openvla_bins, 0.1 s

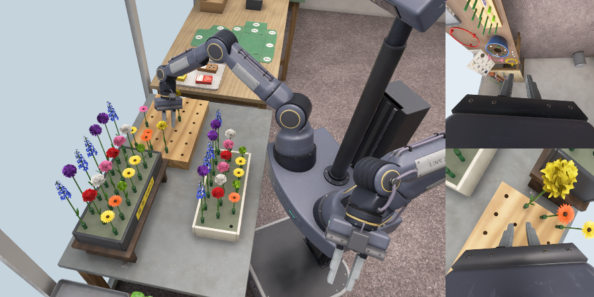R -233 -102 1441, -3 92 38, -90 14 -41, 25. L 239 267 672, -29 95 8, 92 30 -26, 26. Base. Camera 1914, 1 -66 -75

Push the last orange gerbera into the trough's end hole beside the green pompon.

116 130 128 119 152 138 59 128 128 128 128 128 128 60 128 128 128
